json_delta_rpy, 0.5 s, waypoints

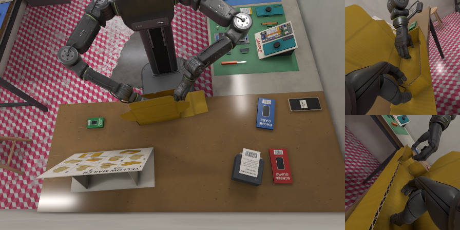R 525 -72 15, 17 -2 -98, 18 98 1, 57, tips 12 4 104, 17 73 105, 3 73 105, -11 74 102, -23 76 91. L 495 99 65, 0 0 -100, -60 80 0, 26, tips 13 -19 104, 19 -58 105, 5 -58 104, -8 -33 55, -18 -33 50. Base. Camera 1021 98 1089, -38 -5 -92, 12 99 -11

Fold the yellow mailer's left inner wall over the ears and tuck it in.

{"right": {"position": {"x": 0.4, "y": -1.5, "z": -7.4}, "rotation": {"roll": 0.0, "pitch": 0.2, "yaw": 0.1}, "grip": 0.69, "thumb": {"thumb_x": 1.4, "thumb_y": 2.6, "thumb_z": 0.4}, "index": {"index_x": 2.0, "index_y": 1.1, "index_z": 1.0}, "middle": {"middle_x": 0.0, "middle_y": 0.2, "middle_z": 0.0}, "ring": {"ring_x": 0.0, "ring_y": 0.2, "ring_z": 0.0}, "little": {"little_x": 0.0, "little_y": 0.1, "little_z": 0.5}}, "left": {"position": {"x": 12.0, "y": -66.7, "z": -8.6}, "rotation": {"roll": 4.4, "pitch": -1.4, "yaw": -0.1}, "grip": 0.40, "thumb": {"thumb_x": -0.2, "thumb_y": 2.9, "thumb_z": 0.5}, "index": {"index_x": 0.2, "index_y": -3.1, "index_z": 0.2}, "middle": {"middle_x": 0.0, "middle_y": -3.2, "middle_z": 0.9}, "ring": {"ring_x": -0.1, "ring_y": 0.4, "ring_z": 0.6}, "little": {"little_x": 0.6, "little_y": 0.0, "little_z": 0.7}}, "base": {"forward": 0.0, "left": -0.1, "turn_left": 0.0}}
